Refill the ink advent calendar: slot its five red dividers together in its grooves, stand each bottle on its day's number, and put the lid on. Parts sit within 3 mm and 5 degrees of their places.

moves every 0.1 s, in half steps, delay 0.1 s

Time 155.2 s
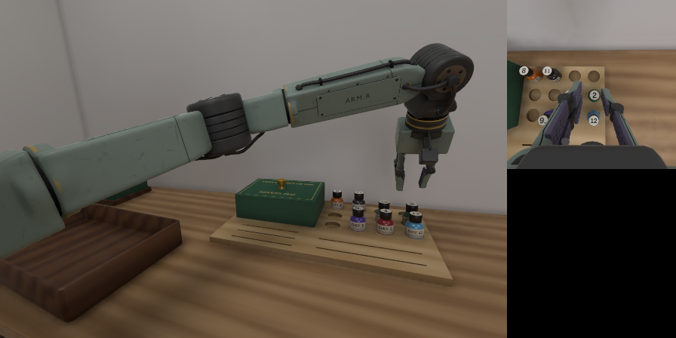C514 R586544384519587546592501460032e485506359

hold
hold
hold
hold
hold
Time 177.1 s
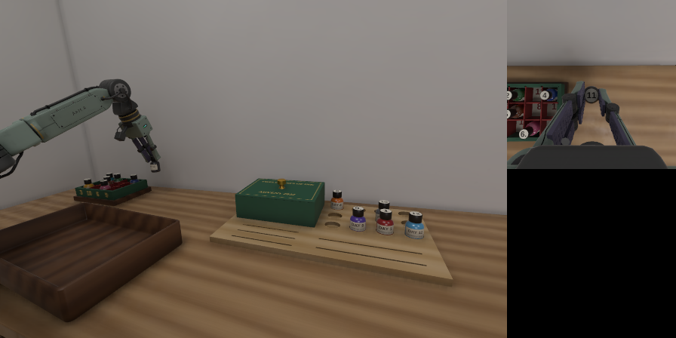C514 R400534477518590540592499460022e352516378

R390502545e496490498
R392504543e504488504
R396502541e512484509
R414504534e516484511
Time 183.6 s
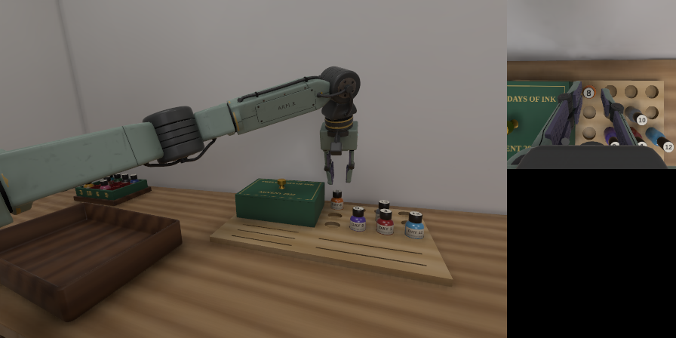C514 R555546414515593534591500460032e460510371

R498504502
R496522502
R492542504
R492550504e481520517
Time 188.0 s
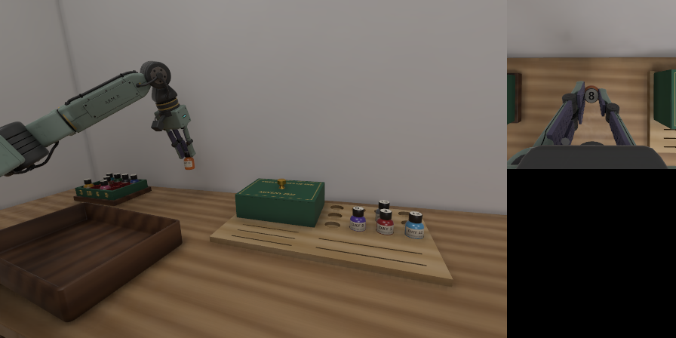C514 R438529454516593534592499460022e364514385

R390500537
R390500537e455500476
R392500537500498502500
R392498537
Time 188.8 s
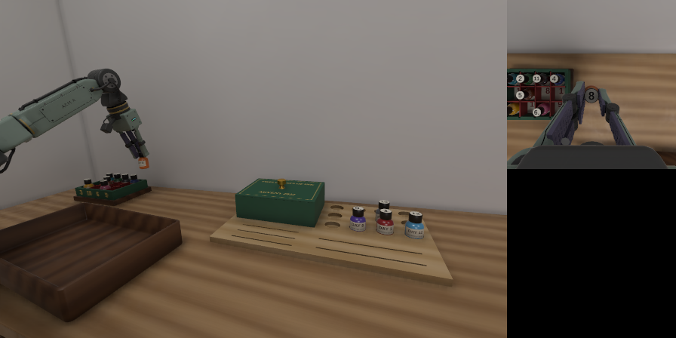C514 R393529470515593534592500461022e349514376

R392508537e490496492
R394512537e494492494
R400518533e498492498
R421524526
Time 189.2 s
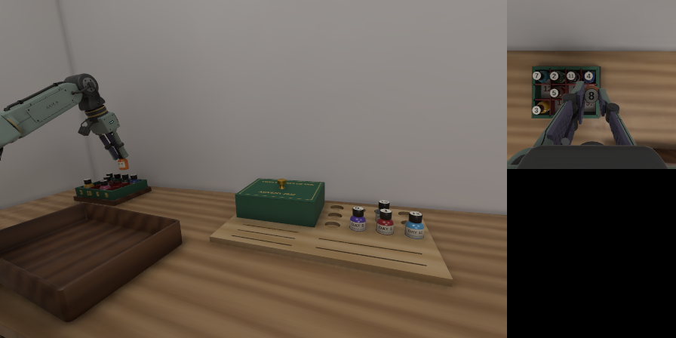C514 R370532477515593534592499461022e348513375

R447528518
R473524511
R490516506
hold
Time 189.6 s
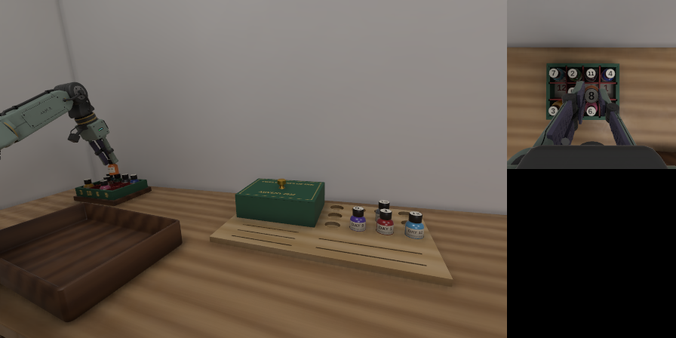C514 R363537480515593534592500461022e348514375

hold
hold
R500522498
R500548498
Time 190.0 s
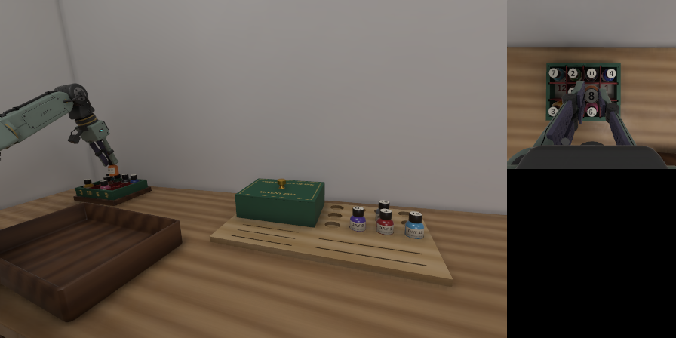C514 R363538480514593534592500461022e348516375

R500568500
R500568502
R502554500
R500534500e492514494
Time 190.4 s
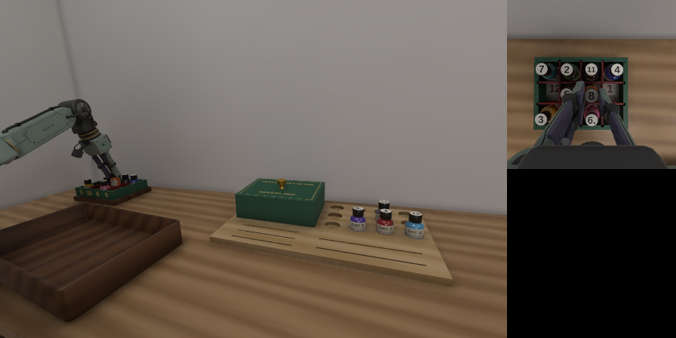C514 R363551480514593534592500461022e345524374

R500516498
R498508498500500500510
hold
hold
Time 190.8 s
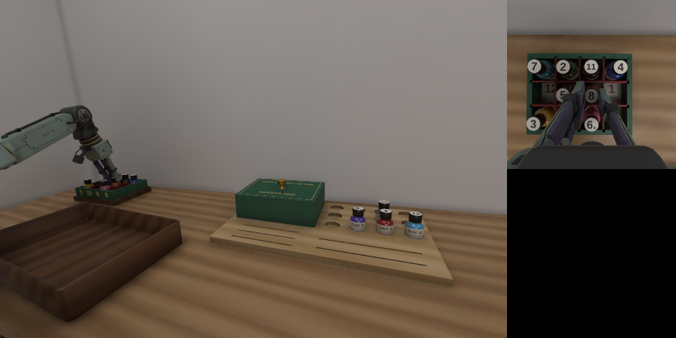C514 R363554479514593534592500461026e345525373

hold
hold
hold
R500472500
R504442498
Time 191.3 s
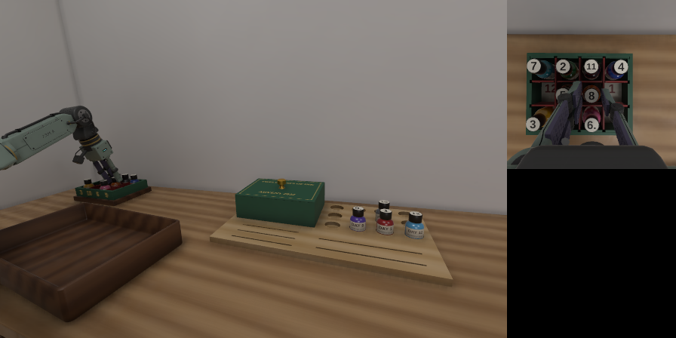C514 R363554479514593534592500461032e345524373

R527422489
R553428478
R582452468e498486498
R600476459e494504494
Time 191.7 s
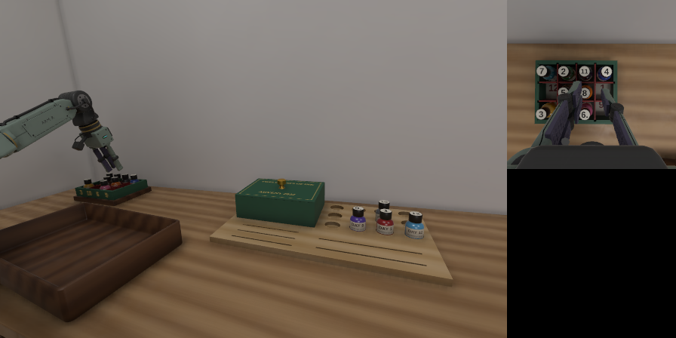C514 R370539477514593535592500461032e346519374

R608494455e496510496
R604502455e504514504
R608502455e510514508
R608502455e515508513
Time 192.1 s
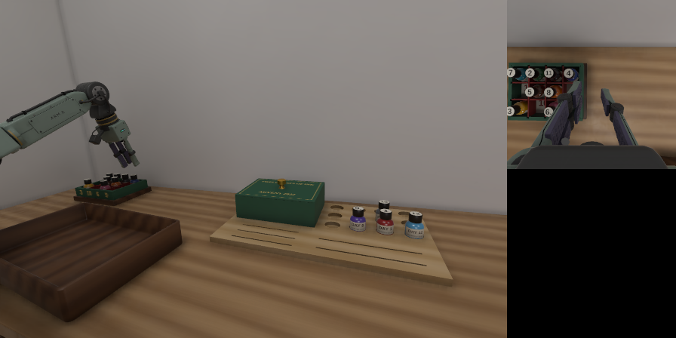C514 R392538467514593535592501461032e346521374

R610502455e521504517
R610500455e527502521
R606500455e531502523
R606500455e535498524
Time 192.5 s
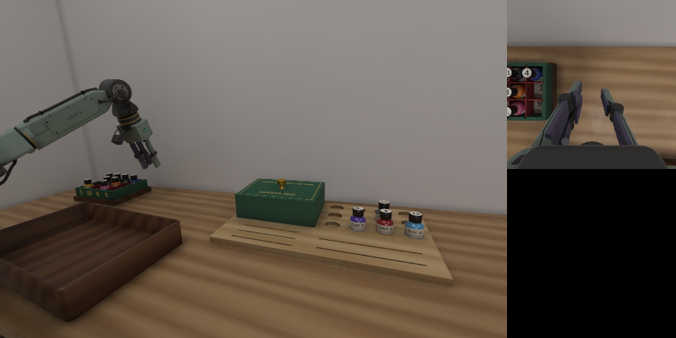C514 R414538458514593535592501461032e351521378

R610500455e541496526
R608500455e545492526
R608500453e553492528
R606500455e553492526
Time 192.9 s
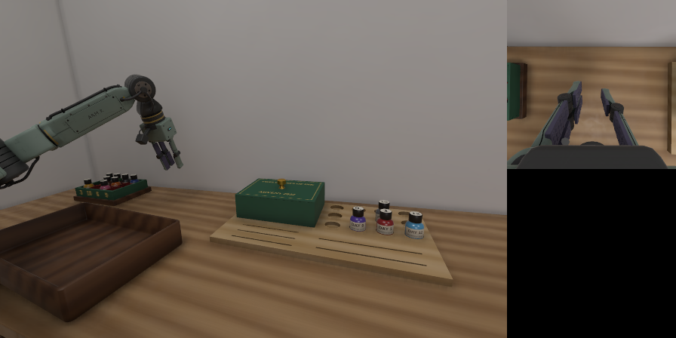C514 R437538448514593535592501461032e361520384

R606498457500502498500e559490527
R608500455e567490527
R608502455e573488525
R610500455e579486524
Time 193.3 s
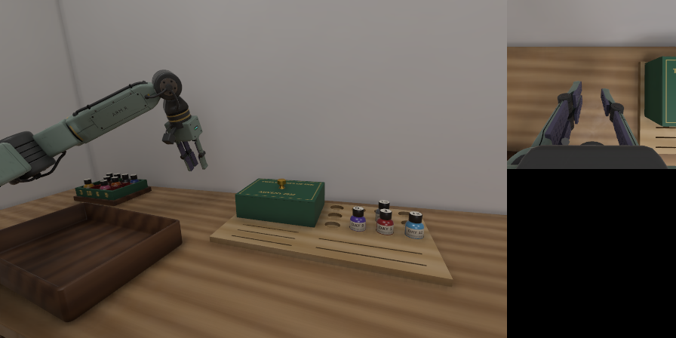C514 R459538439515593535592500460032e374517389

R608500455e579488520
R608498453e583482516
R606500455
R606500455
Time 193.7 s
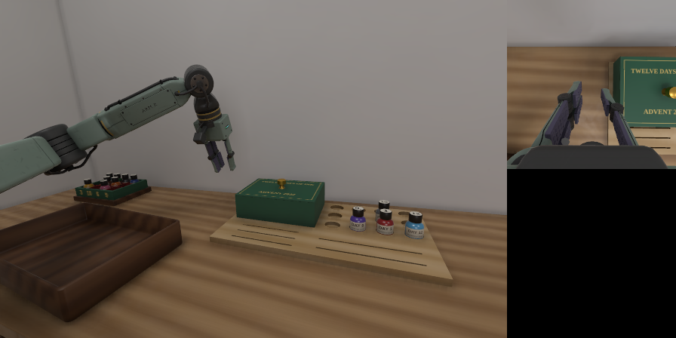C514 R481538429515593535592500460032e392514393

R608500455
R606500455e594486498
R606500455e594482492
R608500453e597484487
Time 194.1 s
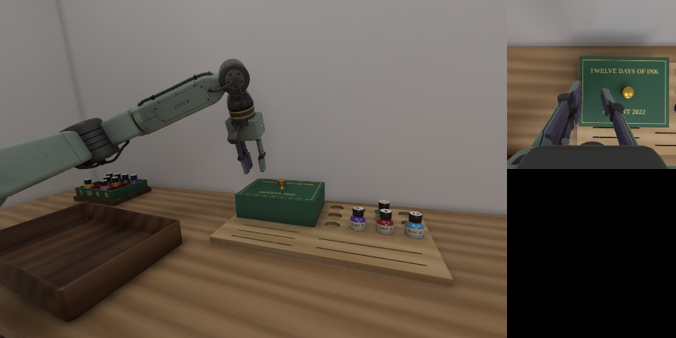C514 R503538420515593534592500460032e412511392

R606500455e597490481
R606500455e597488475
R610500453500502500500e604486465
R606500455e600488459
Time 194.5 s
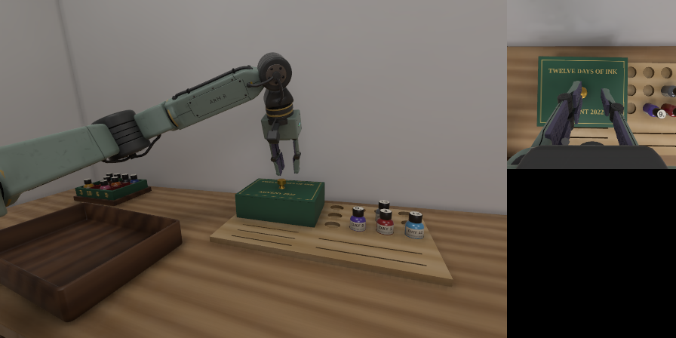C514 R526538410515593534592500460032e434508387

R608500455e598492451
R608498455e603488441
R608502455e603488431
R608504455e604490419
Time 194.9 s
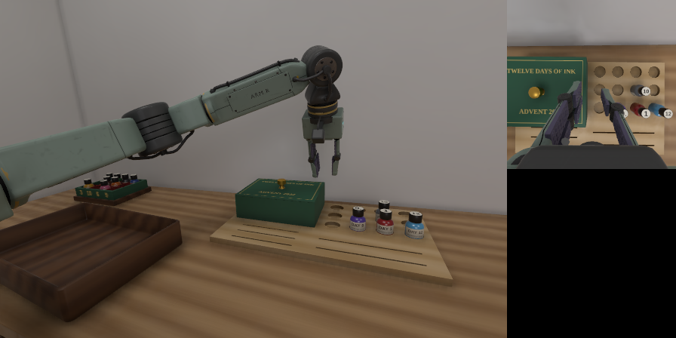C514 R548538401514593534592501460032e455506374

R606512455e602494407
R600520459e593500396
R580530468
R553536480
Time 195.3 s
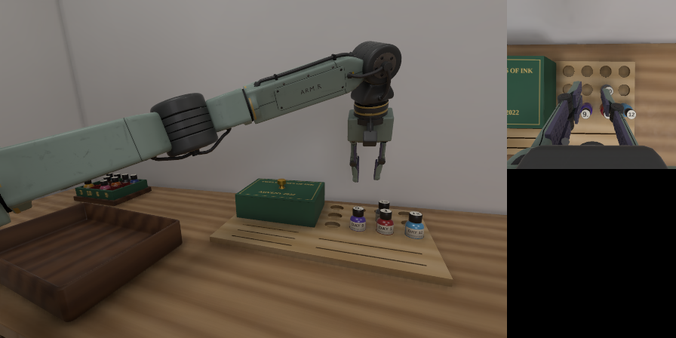C514 R569541392514593534592501460032e475505353

R526532493
R510520498
R502508504
R500502502
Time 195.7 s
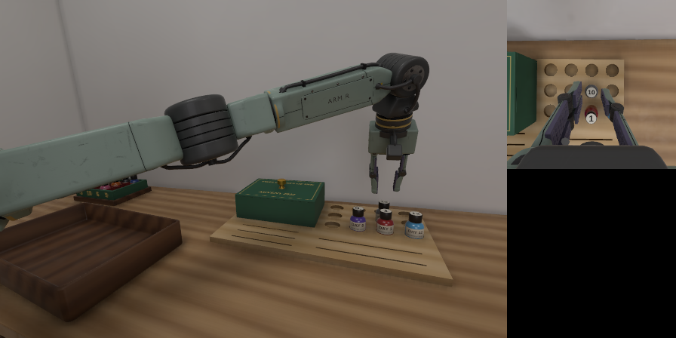C514 R574546390515593534592501460032e478507349

hold
hold
R500522502
R500544502
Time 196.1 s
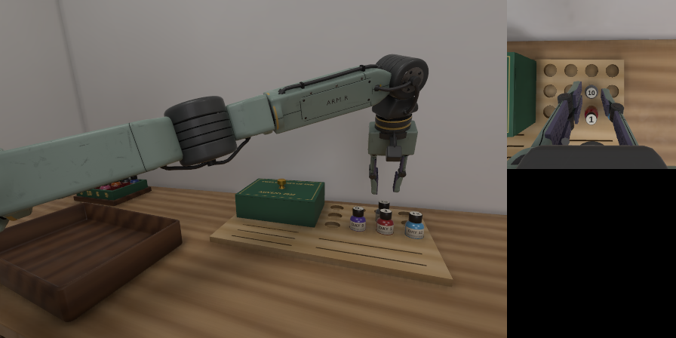C514 R574546390515593534591500460032e478508350

R500554502
R500544500
R500528500
R500516500
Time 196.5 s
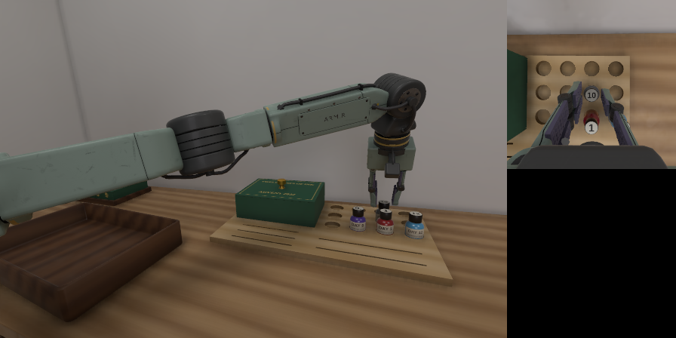C514 R574556390515593534592500460032e477513353

hold
hold
hold
R500500500500500500480
hold
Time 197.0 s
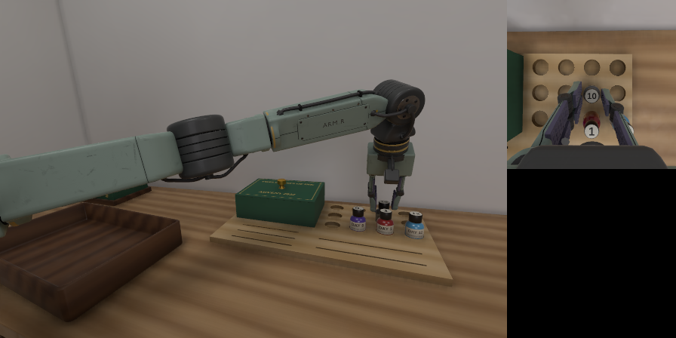C514 R574557390515593534591500460032e476514354

hold
hold
hold
hold
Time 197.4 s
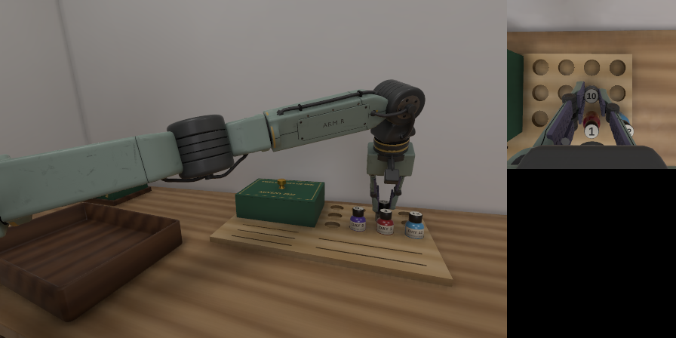C514 R574557390515593534591500460022e476514354

hold
hold
R500480500
R500456500
R492422502
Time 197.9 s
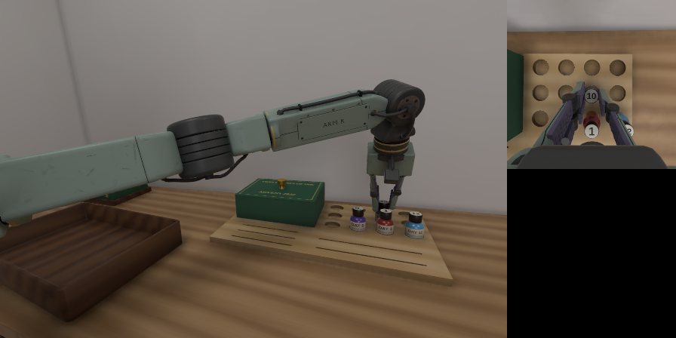C514 R574555390515593534592500460022e477512352

R480404505
R457402516e466450534
R437416523e437458565
R414442532
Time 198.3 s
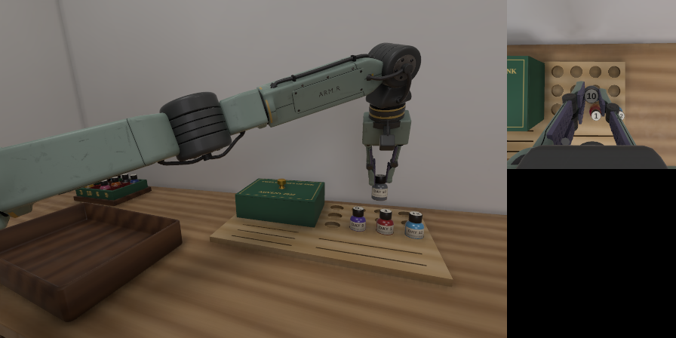C514 R568536392515593535591500460022e470503359

R400460537
R392480541
R392494539e398506575
R392500541e397506565
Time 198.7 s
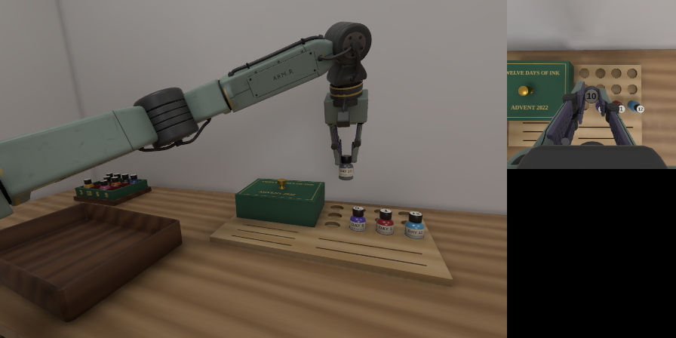C514 R548529400516592535591500459022e450502377

R390502541e395510557
R388502541e396514549
R388502541e394510541
R392500541e391490529
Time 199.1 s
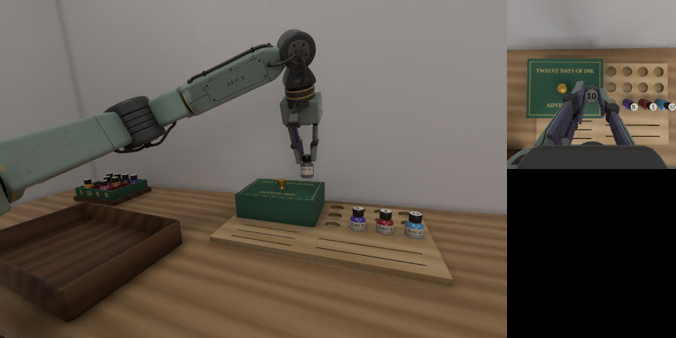C514 R525529408516592535591500459022e428504388

R392502539e389490523
R390502541e391500517
R392502539e399510511
R390502541e398512505
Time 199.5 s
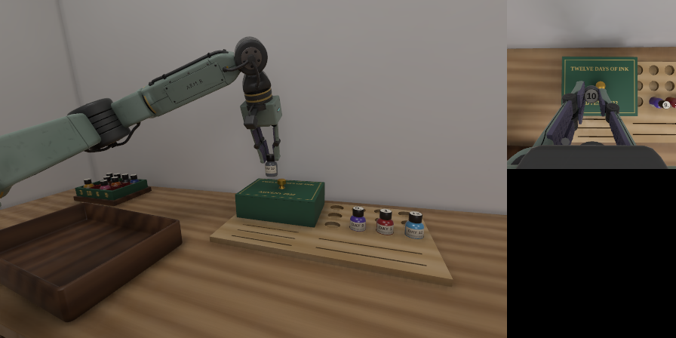C514 R503529416515592535591500459022e406504392

R392500539e406518502
R390500541e404518496
R392502541e406516490
R394502539500498500500e413516486
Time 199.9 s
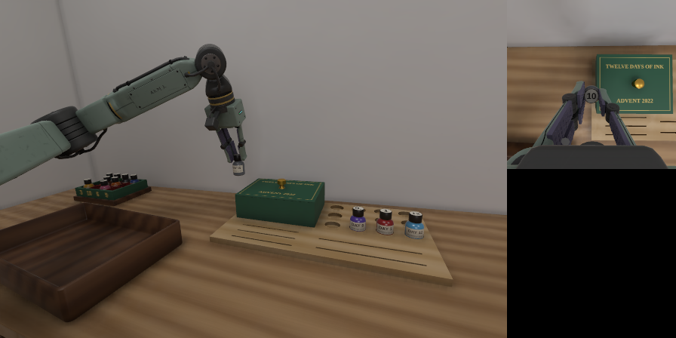C514 R480529425515593535591500460022e386507391

R392500539e415518482
R394498539e421516478
R392500541e423516474
R392500539e425512470
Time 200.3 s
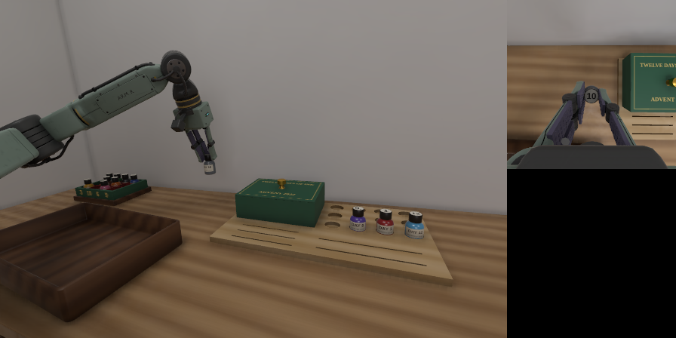C514 R458529433515592535592500460022e369511387

R392500539
R390500539
R392500539
R390500541e445512467
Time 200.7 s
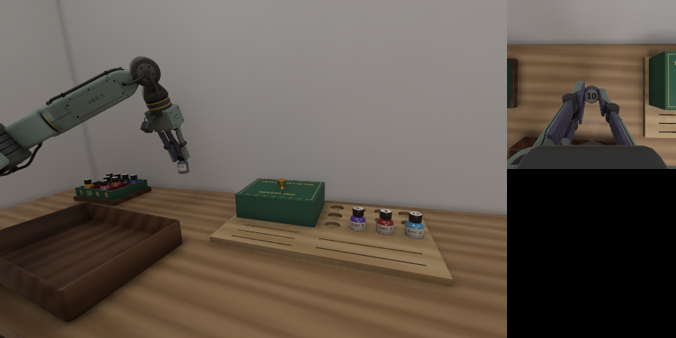C514 R436529441515593535592500460022e355515380

R394500539e451504468
R392500539e457504470
R390500539e459506470
R392500539e467506474
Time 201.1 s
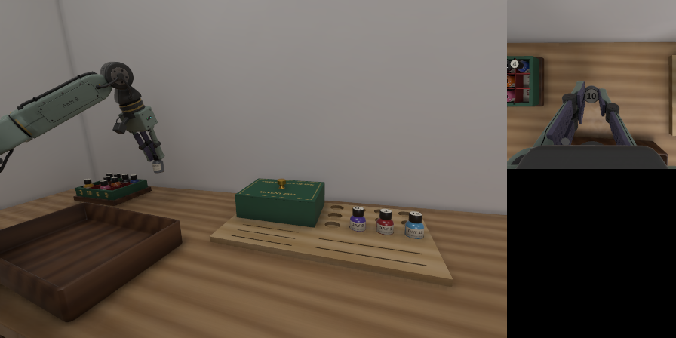C514 R413529449515593534592500460022e345517373

R394500539e471502475
R392502541500498502500e477502479
R392496541e481498481
R394498537e485492485
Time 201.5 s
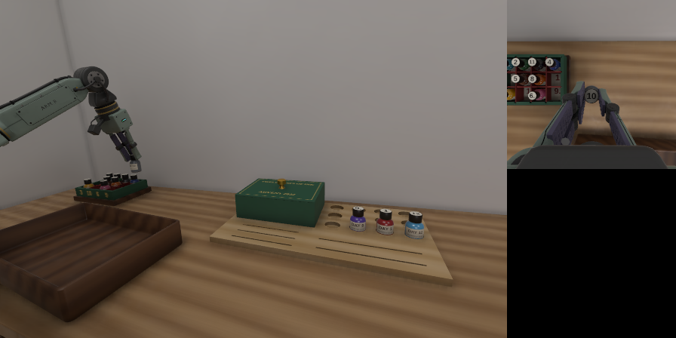C514 R391529458515593534592500460022e340517369

R392504539e489496487
R392504539e494494494
R392506539e498488498
R396510539
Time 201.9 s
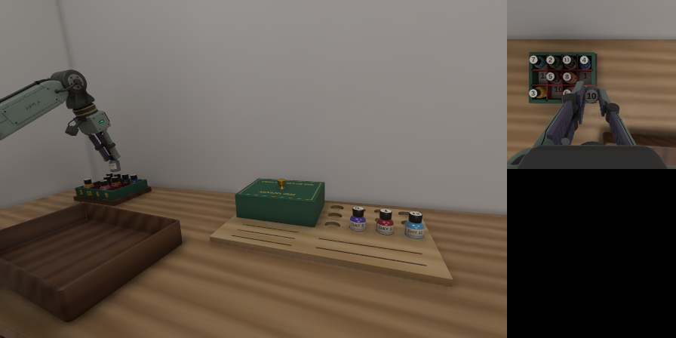C514 R369530466515593534592499460022e339515368

R398518537
R423526528
R447528520
R473522513
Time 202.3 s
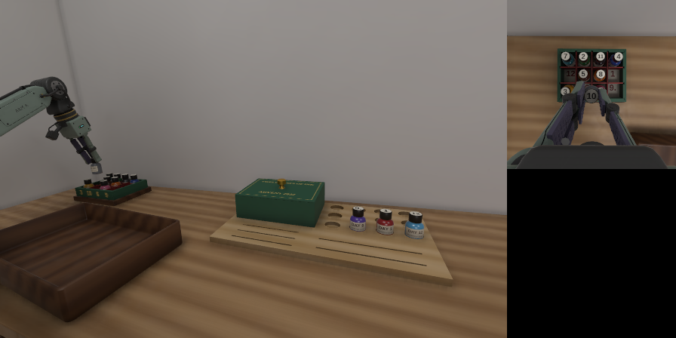C514 R350534472515593534592500461022e341515369

R490514506
R500506502
hold
hold
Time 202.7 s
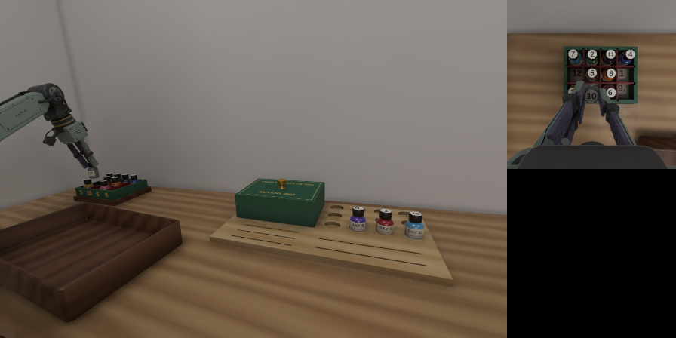C514 R348537474514593535592500461022e341516369

R500524500
R500548500e488528489
R500568500e485538487
R502570500e489542487
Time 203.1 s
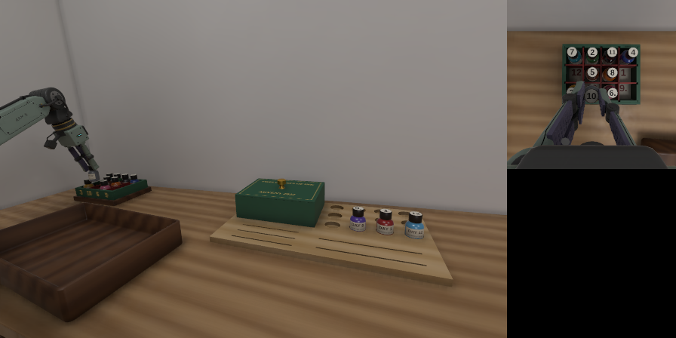C514 R348543474514593535592501461022e339520368

R500554498e492536492
R500534500e496520496
R500516500
R502508500500500500510
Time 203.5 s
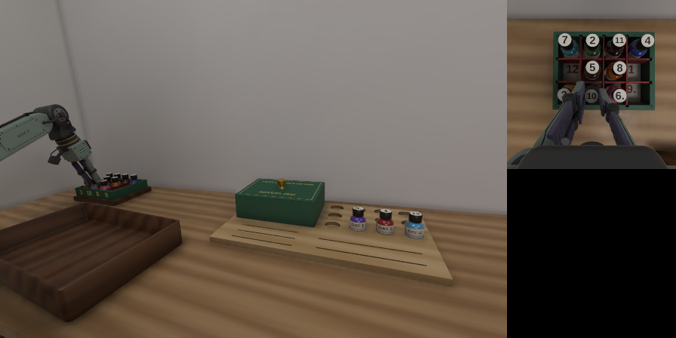C514 R348553474514593535592500461022e338525367

hold
R500502500
hold
hold
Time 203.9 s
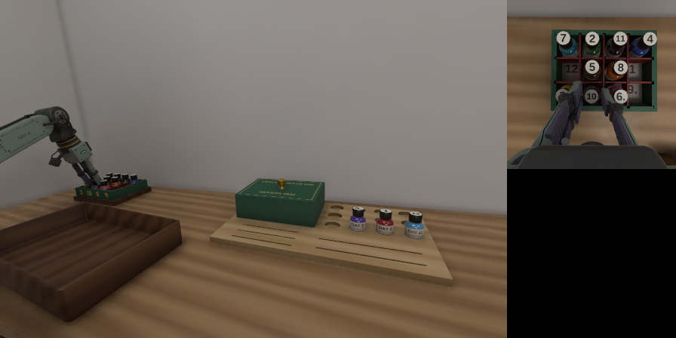C514 R348554474514593535592500461032e338526367

hold
R500472500
R506448498
R537438484
R570452469e488488489
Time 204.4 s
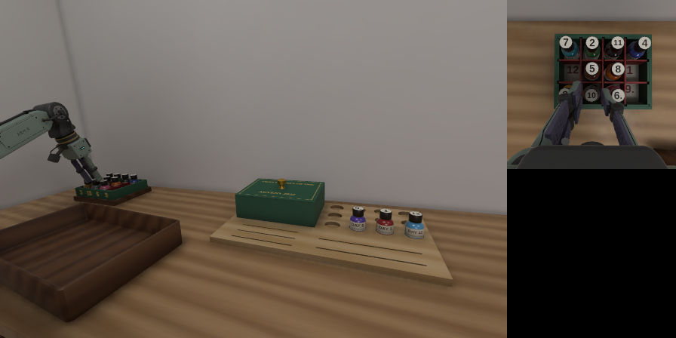C514 R349547473514593535592500461032e338522367

R592474460
R602490455
R606500453500500498500e492518492
R604502455e498514498
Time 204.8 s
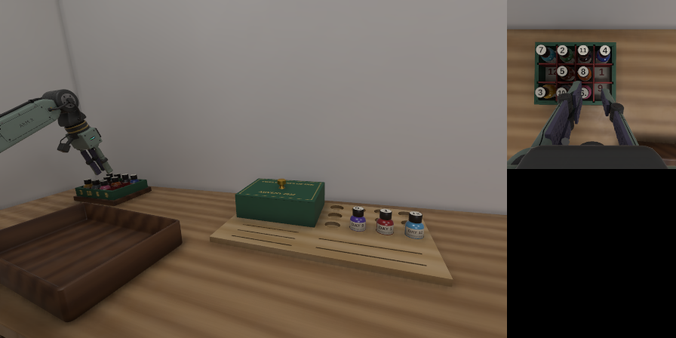C514 R368542465514593535592501461032e336524365

R606502455e504514502
R610502453e510512508
R608500455500502498500e513508513
R606502455e517506517
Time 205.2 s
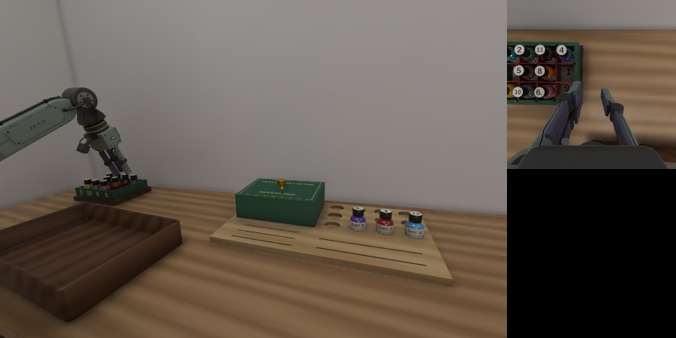C514 R390542455514592536592501461032e337526366

R606500455e523502523
R608500453e525498525
R604500455e529496527
R604500455500500498500e537494532
